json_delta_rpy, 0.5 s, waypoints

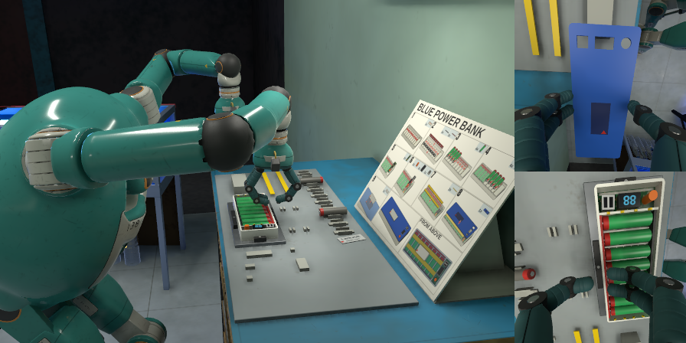R 463 -9 51, -4 -1 -100, -99 -15 4, 16, tips 0 -17 129, 12 16 130, -12 16 130. L 328 356 89, 1 0 -100, -98 -19 -1, 76, tips 0 48 146, 12 -45 147, -12 -45 147. Base. Camera 512 -1047 481, -7 94 -32, 100 7 -2

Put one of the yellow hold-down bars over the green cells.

{"right": {"position": {"x": 30.4, "y": 176.0, "z": -13.5}, "rotation": {"roll": 0.5, "pitch": -2.5, "yaw": 2.4}, "grip": 0.12, "thumb": {"thumb_x": 0.0, "thumb_y": -0.2, "thumb_z": -0.3}, "index": {"index_x": 0.0, "index_y": -0.1, "index_z": -0.2}, "middle": {"middle_x": 0.0, "middle_y": 0.5, "middle_z": 0.3}}, "left": {"position": {"x": -0.4, "y": -0.3, "z": 0.1}, "grip": 0.49, "thumb": {"thumb_x": 0.0, "thumb_y": -6.0, "thumb_z": 0.1}, "index": {"index_x": 0.0, "index_y": 5.3, "index_z": -0.1}, "middle": {"middle_x": 0.0, "middle_y": 4.9, "middle_z": -0.1}}, "base": {"forward": 0.0, "left": -0.2, "turn_left": 0.0}}
